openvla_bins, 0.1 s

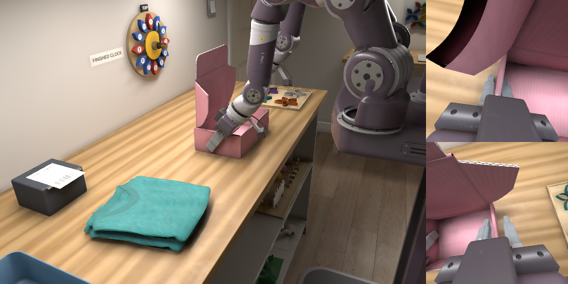R 119 -172 1199, -48 62 62, 48 -41 77, 30. L 1 9 1046, -51 65 56, 45 -35 82, 16. Base. Camera 492, -3 -90 -43

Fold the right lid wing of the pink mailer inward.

131 120 137 119 123 128 78 128 128 128 128 128 128 35 128 128 128
